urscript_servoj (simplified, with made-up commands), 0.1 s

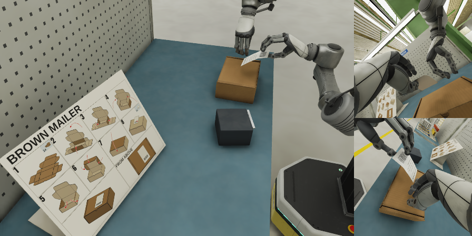R joints 67 50 -81 108 87 -43 -10, 580 -76 989, -10 -4 -99, 20 98 -6, 11, tips 16 37 134, 25 64 135, 7 65 136, -11 65 131. L joints 26 25 -82 112 -66 -93 90, 498 25 1041, 84 5 -54, -54 -2 -84, 21, tips 16 -36 132, 24 -72 134, 6 -75 134, -12 -75 131. Torso joints 867. Base. Camera 556 1108 1540, 22 -74 -63, -96 -28 0
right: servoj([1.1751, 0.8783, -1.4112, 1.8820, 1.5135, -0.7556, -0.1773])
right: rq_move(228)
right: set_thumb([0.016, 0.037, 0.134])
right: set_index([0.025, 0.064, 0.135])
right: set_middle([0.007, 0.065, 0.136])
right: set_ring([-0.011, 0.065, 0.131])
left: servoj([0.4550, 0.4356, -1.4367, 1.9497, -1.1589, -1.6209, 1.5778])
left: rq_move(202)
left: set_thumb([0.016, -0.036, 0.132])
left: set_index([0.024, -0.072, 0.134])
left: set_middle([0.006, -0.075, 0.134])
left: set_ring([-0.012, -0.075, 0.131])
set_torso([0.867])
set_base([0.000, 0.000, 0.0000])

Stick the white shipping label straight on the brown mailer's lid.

right: servoj([1.1728, 0.9537, -1.3791, 1.8571, 1.6366, -0.7843, -0.3146])
right: set_middle([0.007, 0.065, 0.135])
left: servoj([0.5102, 0.3720, -1.3959, 1.8521, -1.0945, -1.5930, 1.5836])
left: rq_move(244)
left: set_thumb([0.016, -0.048, 0.128])
left: set_index([0.024, -0.066, 0.132])
left: set_middle([0.006, -0.072, 0.133])
set_torso([0.866])
set_base([0.000, 0.000, -0.0002])
